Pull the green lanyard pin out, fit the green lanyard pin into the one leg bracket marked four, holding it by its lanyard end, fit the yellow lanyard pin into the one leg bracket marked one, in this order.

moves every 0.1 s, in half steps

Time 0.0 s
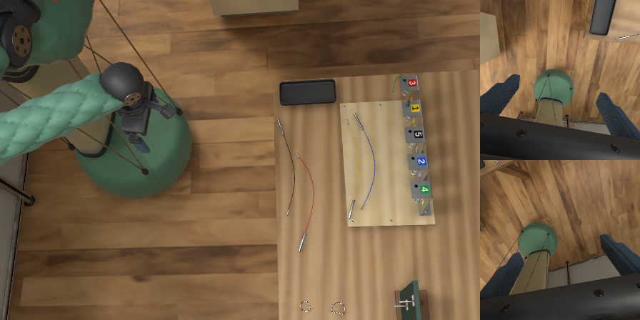C569 R412806385500600500488500401110e304723326 L465825501500600500488500401110e450787625

R496496503 L498498504
hold
R498498504501502498500
R499498502503504499500
R501498503507508499500
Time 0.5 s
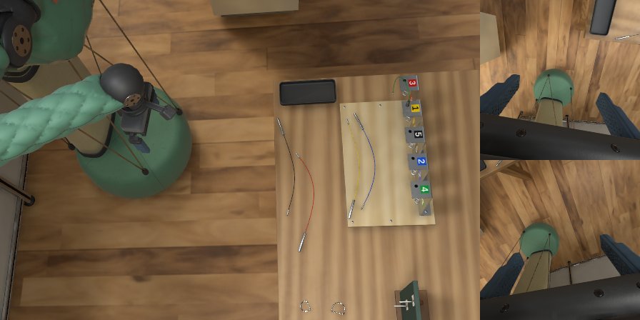C569 R413806386500600502486502401110e303723326 L465825501500600500488500401110e450787625

R503498504510512498500e510508494
R504498505513516497500
R506498505517518498500e503516490
R508498506520522497500e502524488
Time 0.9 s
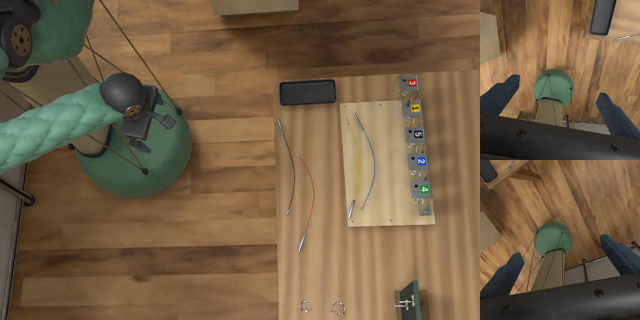C569 R414807386503599512474513404110e302727324 L465825501500600500488500401110e450787625

R511496506521524498500e501528485
R513496505524528497500e500534482
R518496505529530497500e500536482
R520494506530532498500
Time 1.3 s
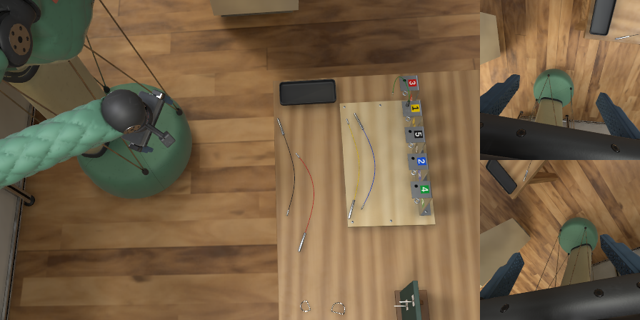C569 R418806386509595530456531416110e298734321 L465825501500600500488500401110e450787625

R522492505534536500500
R527490505538538501500
R532490503541540503500
R538486501543542504500
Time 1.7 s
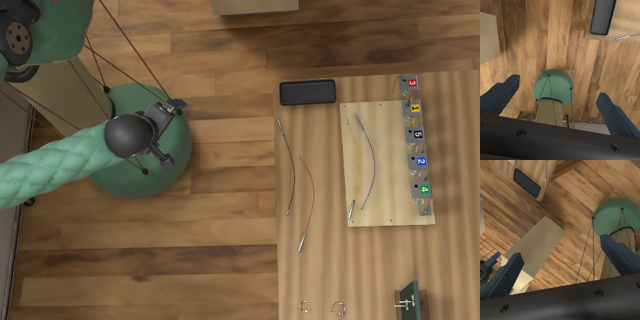C569 R425805387519584551434550443110e296745317 L465825501500600500488500401110e450787625

R540484501545542505500
R544484498548544507500e509572478
R548482493551544510500e515582476
R555480490556544513500e522592475
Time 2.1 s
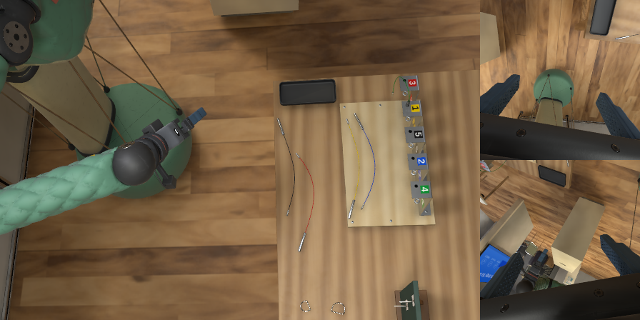C569 R436802385534563569419558487110e295757313 L465825501500600500488500401110e450787625

R558482487557544516500e525592477
R565484484561544520500e532596478
R570486482565542522500e535598480
R574488479566540525500e540598483
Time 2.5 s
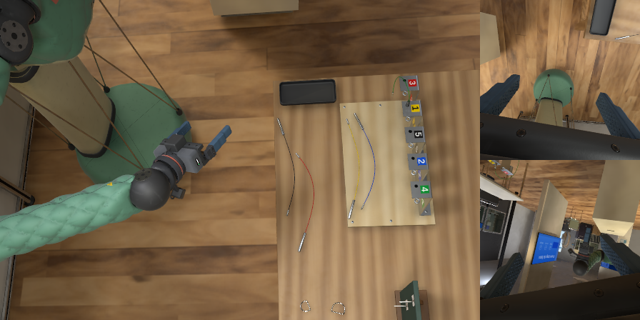C569 R450799381550536579415539536110e298773309 L465825500500600500488500401110e450787625

R575492476565538527500e550602485
R581496474569538531500
R584500476570534534500
R589510476571532537500e570596496
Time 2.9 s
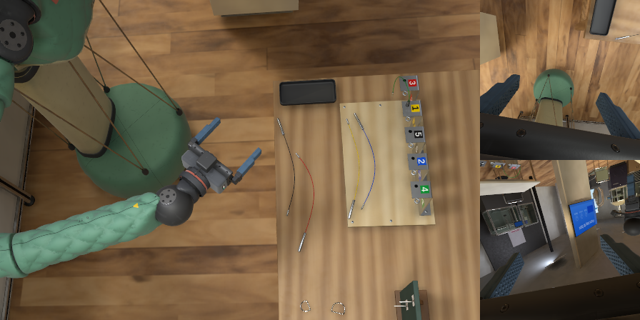C569 R468799375565510575425492566110e307790307 L465825501500600500488500401110e450787625

R594516479571530537500e576588501
R599522483572528539500e585580506
R602532490573524542500e588578509
R601538496570522543500e590568513
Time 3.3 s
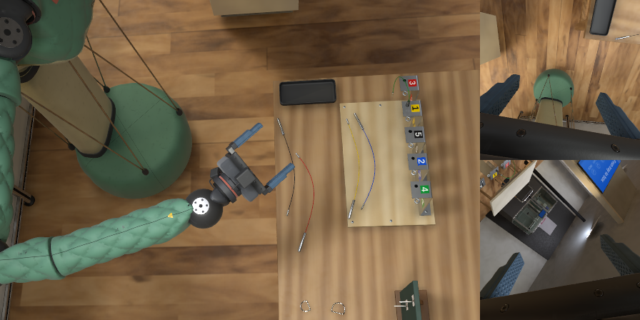C569 R490806370578494563448438559110e321804308 L466825501500600500488500401110e450787625

R604544504571520546500e597558516
R602546512569520545500e600550520 L496496503
R601552523567518546500e604542525
R601558532565516549500
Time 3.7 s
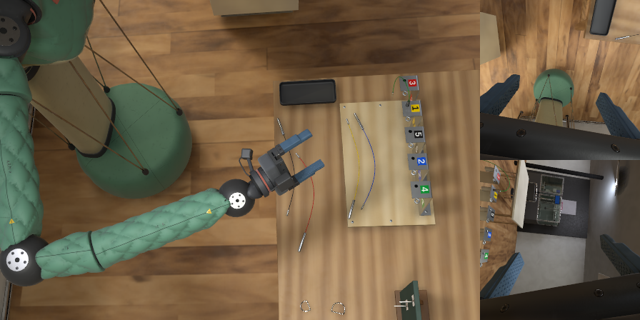C569 R512818373587494549482404522110e339814311 L465825501500600500488500401110e450787625

R599558540562516550500
R592560548558516548500
R589562559558516550500
R582560563553516550500
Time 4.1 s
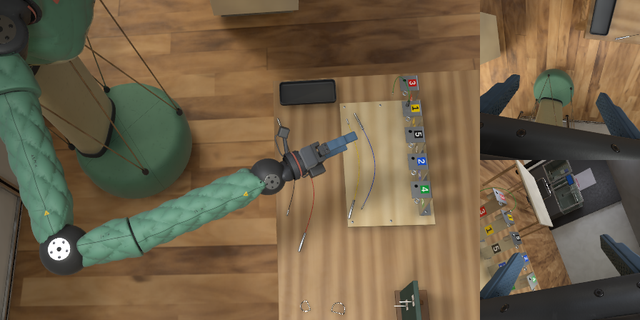C569 R533831383592507539517404478110e360818317 L466825501500600500488500401110e450787625

R574556565549516548500
R568554569545516548500
R560552571541518548500e607472551
R552546570537518546500e600466551
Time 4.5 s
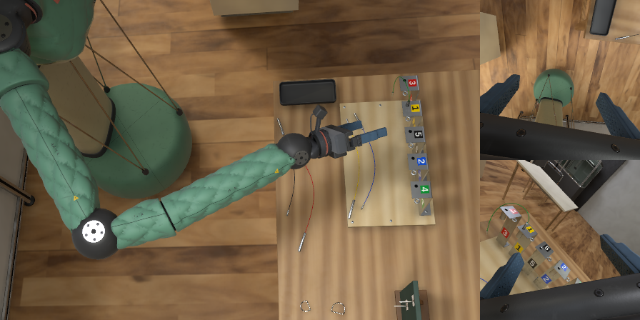C569 R547844396590527534542427446110e379815326 L466825501500600500488500401110e450787625

R545544570535520545500e599462556
R539538568531522545500e596456558
R535532563527522543500e593448559
R529528558524522541500e588448561
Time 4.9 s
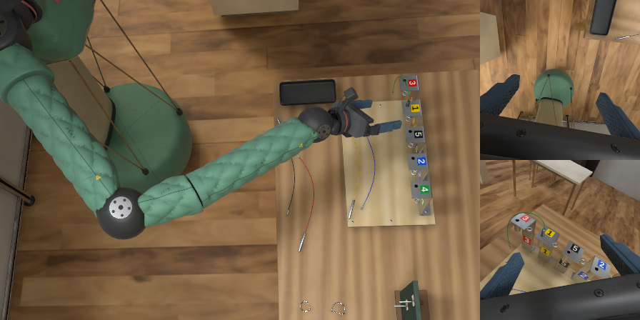C569 R556852409583547529550457425110e396807335 L465826501500600500488500401110e450787625

R522522554521524538500e582452563
R517514549517524536500e577448564
R514512543516526535500e571452564
R510504537513526531500e565452563
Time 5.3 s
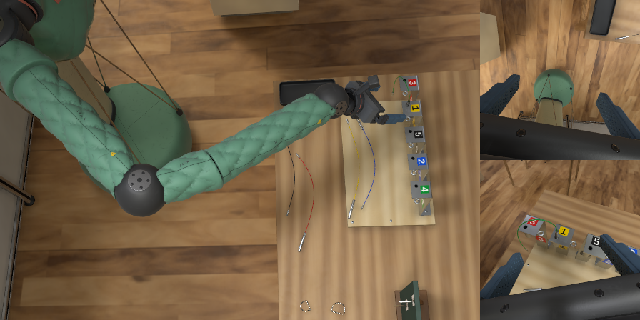C569 R561856418574564522543480412110e409795345 L465826501500600500488500401110e450787625

R508502533511526531500e562454563 Le503506495
R506492528509524527500e556454562
R501496523506524523500e548464559
R501490521505524521500e545466557
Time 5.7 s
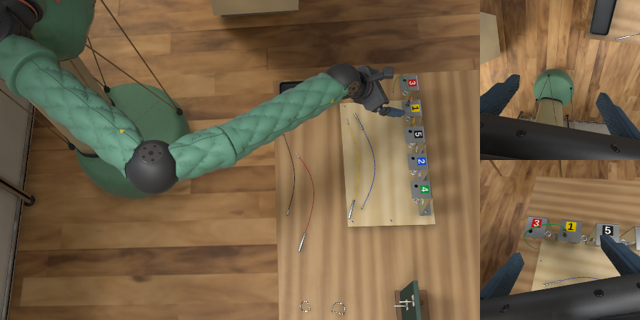C569 R562856423564575514529493405110e417784354 L465825501500600500488500401110e450787625

R501484516503524520500e542464558
R499484511502522517500e540466557
R499484511502520514500e536478552
R500480509503520513500e532476551
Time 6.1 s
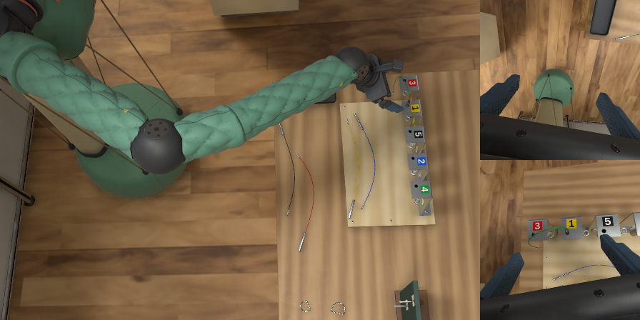C569 R563853426557582507515498401110e423774362 L466825501500600500488500401110e450787625

R496486507501518512500e530484547
R495484504500514509500e529486544
R496484503501512507500e525494538
R497484501501512507500e523502534
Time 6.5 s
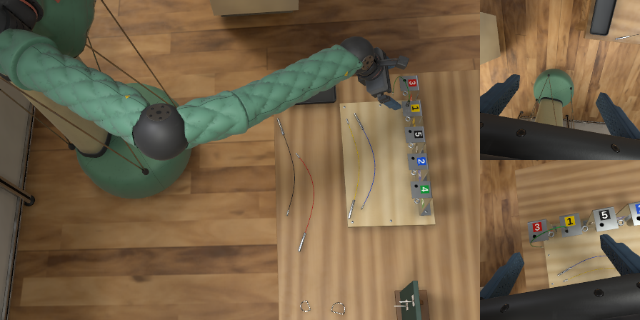C569 R563851426552585502504500400110e425768367 L465825501500600500488500401110e450787625

R496490503499510506500e521504533
R496490503501506503500e519506528
R497490501499504502500
hold
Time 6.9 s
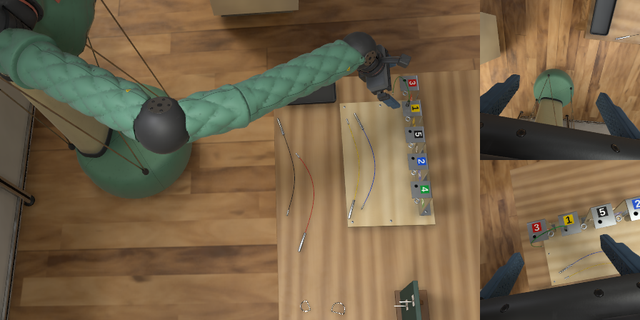C569 R563850427550587500500500400110e426765369 L466825501500600500488500401110e450787625

R497496501500500500500
hold
hold
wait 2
R496496500
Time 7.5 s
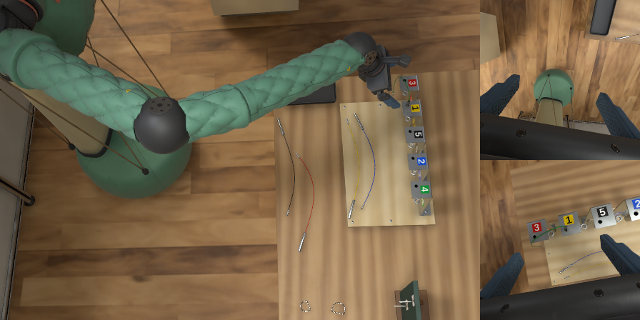C569 R563850427550587500500500400110e426765370 L465825501500600500488500401110e450787625

R493494501
hold
hold
R497496501
hold
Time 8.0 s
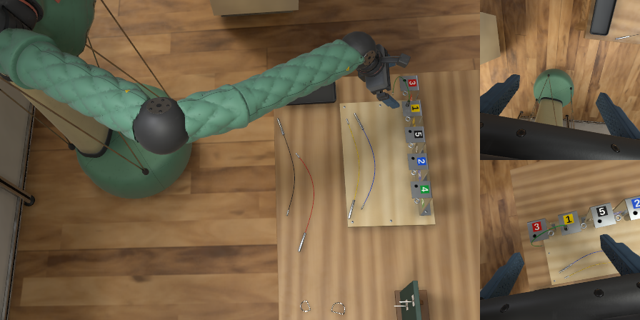C569 R563849427550587500500500400110e426765369 L465825501500600500488500401110e450787625

R498498499500500500460
R509518496500500500460
R522542491500500500460
R532558490500500500460
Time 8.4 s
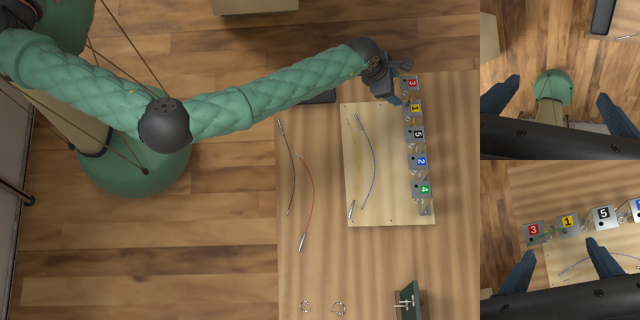C569 R566855425550587500500500400061e428769371 L465825501500600500488500401110e450787625

R535558489500500500460e539564547
R530552491498498499478e533560544
R526546493499498497495e533560544
R520540497501500498500e532560543
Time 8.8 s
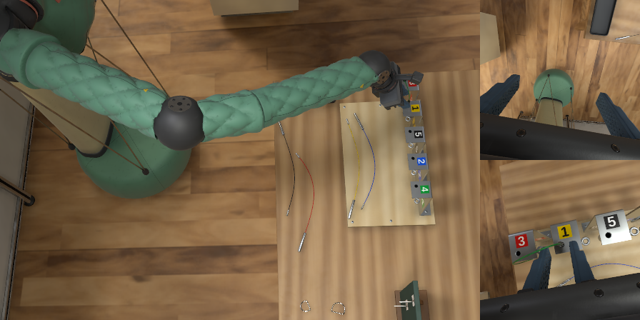C569 R573868423550587500501500400028e432777376 L466825501500600500488500401110e450787625

R516528499
R511520501
R506512501
R503504499
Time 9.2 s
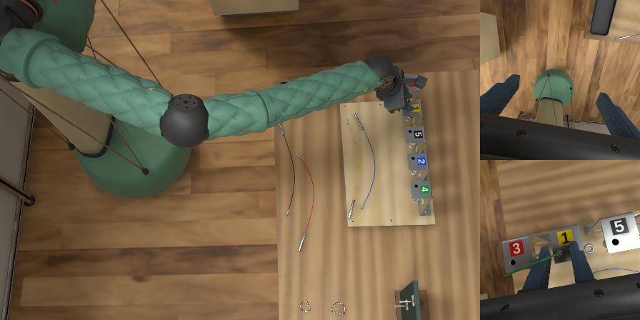C569 R576872423550587501500500400028e434782379 L465825501500600500488500401110e450787625

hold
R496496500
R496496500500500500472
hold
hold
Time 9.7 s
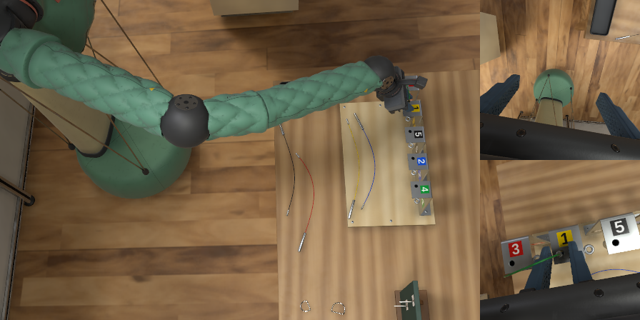C569 R576872423550587501500500400013e435783379 L465825501500600500488500401110e450787625

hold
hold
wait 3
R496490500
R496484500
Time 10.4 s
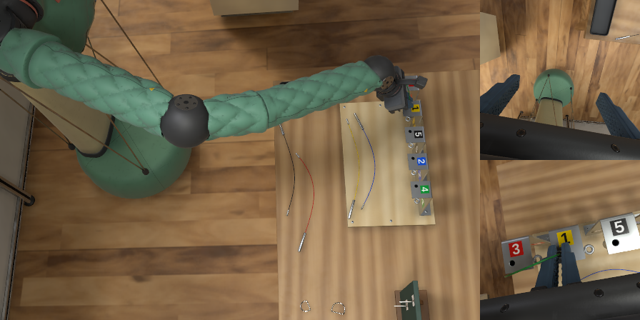C569 R576872423550587501500500400007e434783379 L466825501500600500488500401110e450787625

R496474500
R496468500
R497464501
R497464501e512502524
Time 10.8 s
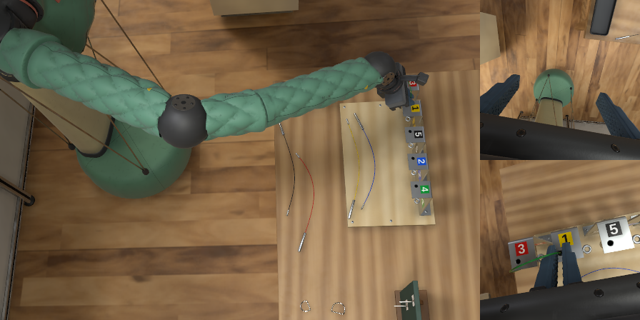C569 R576866423550587501500500400009e434780378 L465825501500600500488500401110e450787625

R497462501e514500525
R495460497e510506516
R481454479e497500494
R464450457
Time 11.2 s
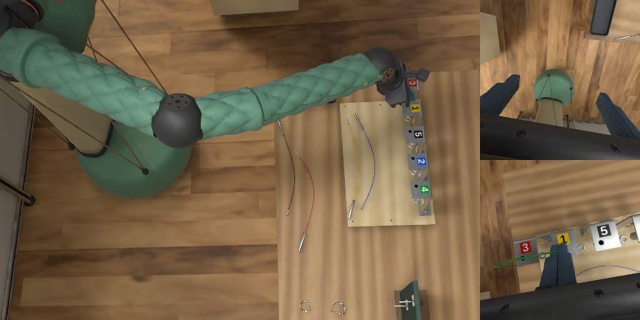C569 R574858420550587500500500400000e432775376 L466825501500600500488500401110e450787625

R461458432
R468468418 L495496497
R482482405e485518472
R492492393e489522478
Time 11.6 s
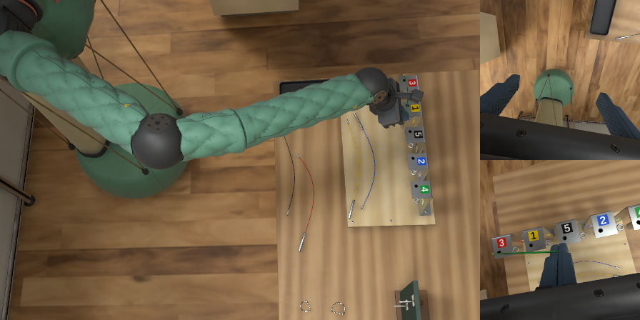C569 R568853403550587501500500400000e424772364 L465825501500600500488500401110e450787625

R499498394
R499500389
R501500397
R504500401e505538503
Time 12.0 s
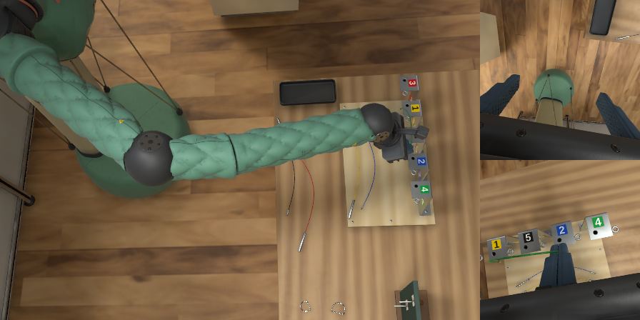C569 R569854380550587501501501400000e418776356 L466825500500600500488500401110e450787625

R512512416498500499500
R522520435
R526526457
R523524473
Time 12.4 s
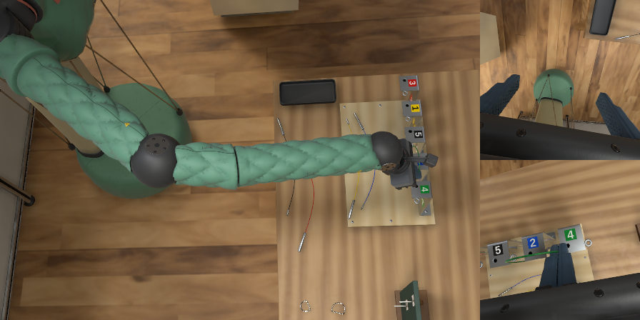C569 R574858367550587501501501400000e420783357 L465825500500600500488500401110e450787625

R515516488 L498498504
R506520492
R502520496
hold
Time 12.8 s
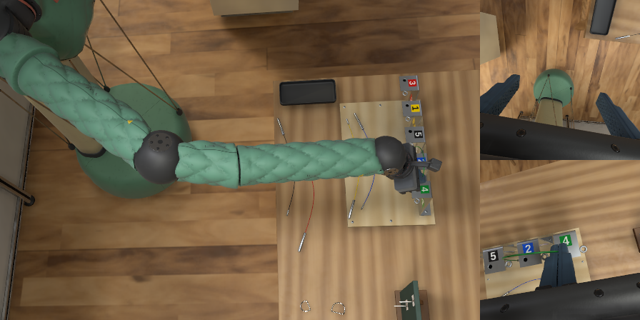C569 R576859364551586500500500400000e422786360 L465825501500600500488500401110e451787624

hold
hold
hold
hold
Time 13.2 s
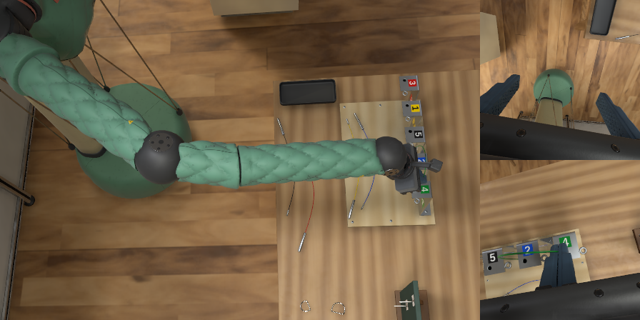C569 R576859364551586500500500400000e422786360 L465825501500600500488500401110e451787624

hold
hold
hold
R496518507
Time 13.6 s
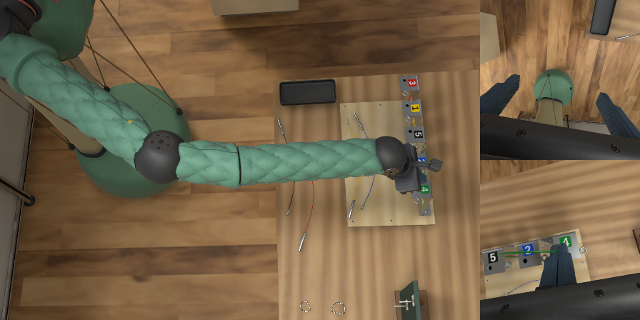C569 R576859364551586500500500400000e422786360 L465825501500600500488500401110e451787624

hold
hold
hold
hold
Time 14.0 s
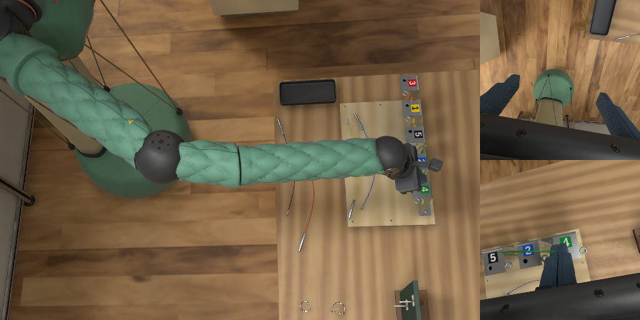C569 R576859364551586500500500400000e422786360 L465825501500600500488500401110e451787624

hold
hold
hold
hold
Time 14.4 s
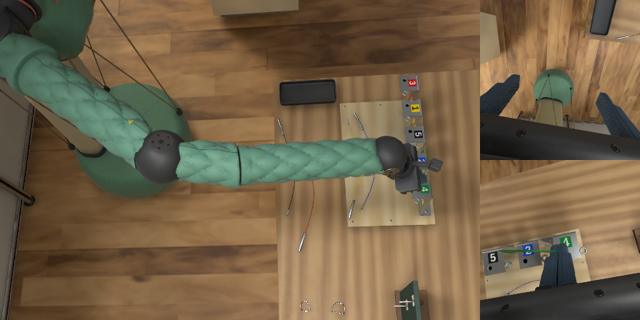C569 R576859364551586500500500400000e422786360 L465825501500600500488500401110e451787624

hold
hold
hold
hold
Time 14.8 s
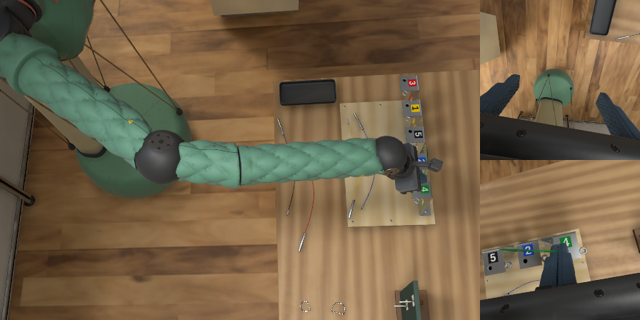C569 R576859364551586500500500400000e422786360 L465825501500600500488500401110e451787624

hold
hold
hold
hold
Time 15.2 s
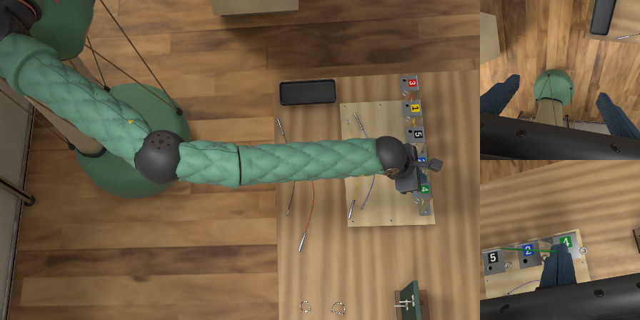C569 R576859364551586500500500400000e422786360 L465825501500600500488500401110e451787624

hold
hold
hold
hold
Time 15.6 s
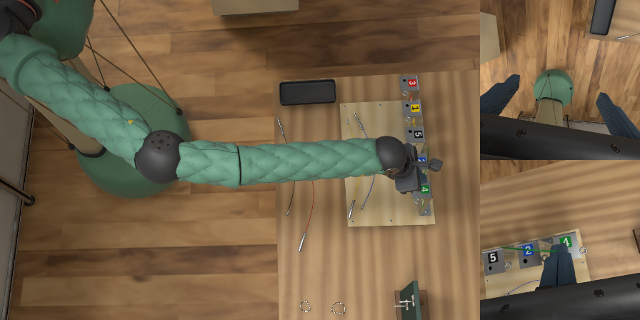C569 R576859364551586500500500400000e422786360 L465825501500600500488500401110e451787624

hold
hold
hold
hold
